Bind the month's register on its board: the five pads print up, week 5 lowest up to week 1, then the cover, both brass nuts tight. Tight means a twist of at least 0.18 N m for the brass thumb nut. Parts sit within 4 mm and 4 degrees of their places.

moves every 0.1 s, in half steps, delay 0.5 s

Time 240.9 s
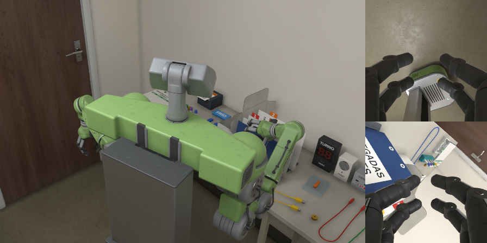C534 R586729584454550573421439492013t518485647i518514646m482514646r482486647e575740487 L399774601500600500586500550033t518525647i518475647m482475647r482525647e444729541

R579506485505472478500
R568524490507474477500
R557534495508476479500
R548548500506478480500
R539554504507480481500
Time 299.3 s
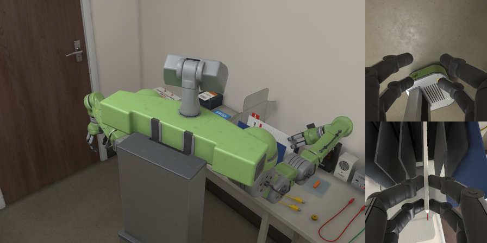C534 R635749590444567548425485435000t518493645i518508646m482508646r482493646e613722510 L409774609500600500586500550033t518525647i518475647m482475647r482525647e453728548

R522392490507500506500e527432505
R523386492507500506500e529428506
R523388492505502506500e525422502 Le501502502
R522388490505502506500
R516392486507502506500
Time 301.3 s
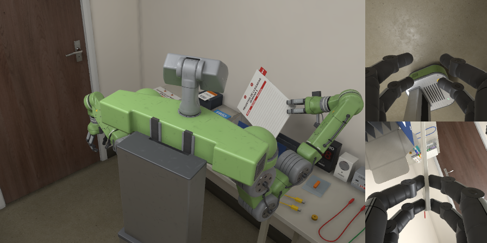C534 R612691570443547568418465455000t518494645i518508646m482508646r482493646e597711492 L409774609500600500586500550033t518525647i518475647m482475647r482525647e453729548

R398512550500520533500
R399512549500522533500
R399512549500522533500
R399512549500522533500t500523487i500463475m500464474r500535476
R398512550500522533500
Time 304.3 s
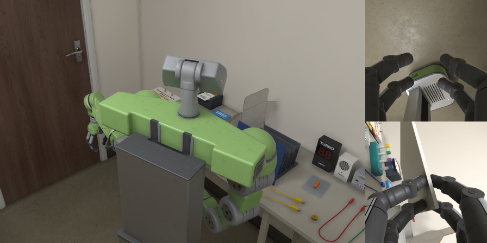C534 R513755618513482598513403480000t518495645i518509647m482509647r482494645e543765489 L409774609500600500586500550033t518525647i518475647m482475647r482525647e453728548

hold
hold
hold
R502494495
Ri500460470m500461470r500533479
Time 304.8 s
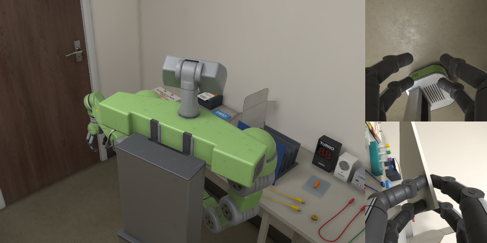C534 R513755618512481597512403480000t518495645i518509647m482509646r482494645e543765489 L409774609500600500586500550033t518525647i518475647m482475647r482525647e453728548

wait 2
B501501500
B503506500
B507513500
B512520500
B516527500
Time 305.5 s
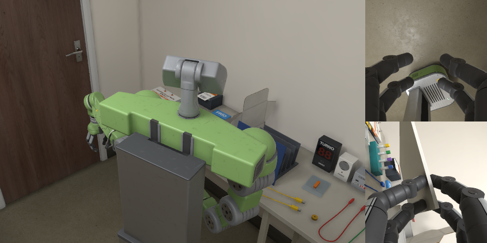C534 R513755618512481597512403480000t518495645i518509647m482509646r482494645e543765489 L409774609500600500586500550033t518525647i518475647m482475647r482525647e453728548

B520534500
B523541499
Rt500519490m500461469 B526546499
B528550500
B531554500
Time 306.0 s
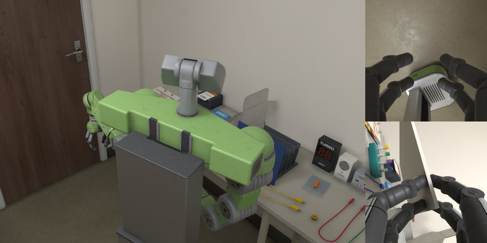C534 R511754621512481597512403480000t518495645i518509647m482509646r482494645e541765494 L407773613500600500586500550033t518525647i518475647m482475647r482525647e451728553

B533557500
B534560499
B534561500
B535562500
Ri500459469m500460468r500532480 B535562500
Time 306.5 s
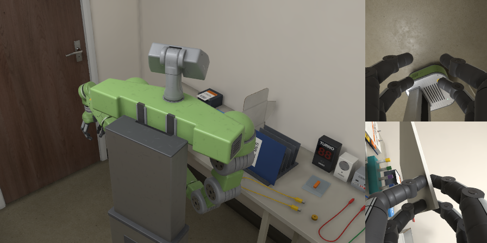C534 R498755647512481597512403480000t518494645i518509647m482509646r482494645e527765521 L394774638500600500587500550033t518525647i518475647m482475647r482525647e437728580

B535561499
B533558499
B531555500
B529551500
B527546500
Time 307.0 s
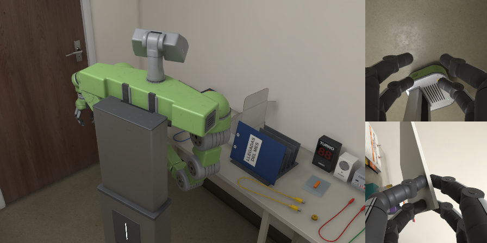C534 R482755679513481597512403480000t518494645i518509647m482509646r482494645e511765553 L378774670500600500587500550033t518525647i518475647m482475647r482525647e421728613

B524541499
B520535500
B516529500
B512522500
B509515499
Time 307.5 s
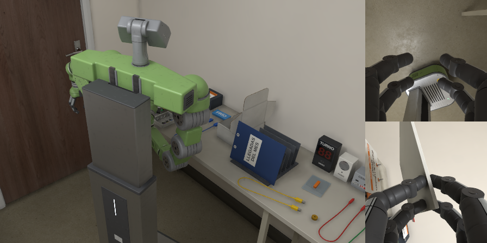C534 R468755708513482597512403480000t518494645i518509647m482509646r482494645e497765582 L364774700500600500587500550033t518525647i518475647m482475647r482525647e408728641

B504507500
hold
hold
hold
Rt500519491m500460467r500531481
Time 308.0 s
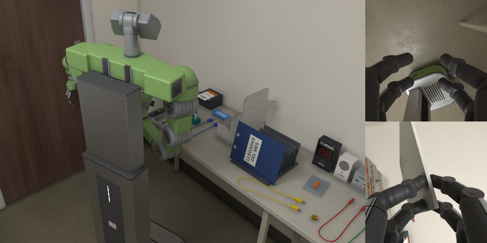C534 R460755724513482597512403480000t518494645i518509647m482509646r482494645e490765596 L356774716500600500587500550033t518525647i518475647m482475647r482525647e401728655

hold
hold
hold
hold
R500504496e499486503
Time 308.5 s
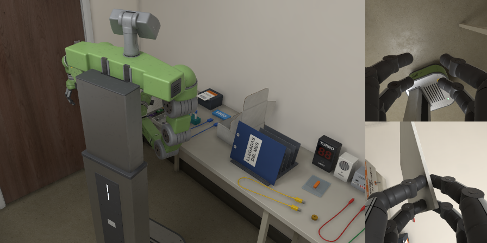C534 R460755724513481597512403480000t518494645i518509647m482509646r482494645e490765596 L356773716500600500587500550033t518525647i518475647m482475647r482525647e400728656

R498516496
R498532496
R496548497
R496554497
R498556496504500500500
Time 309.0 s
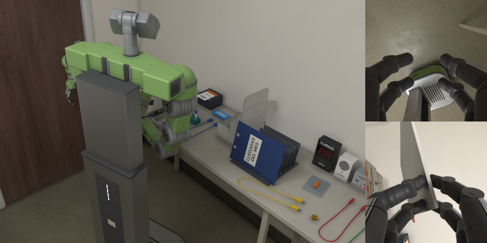C534 R460755725513481597512403480000t518494646i518509647m482509646r482494645e489765596 L356774717500600500587500550033t518525647i518475647m482475647r482525647e400728656

R498550496
R498540496
R498526496
R498516496
hold
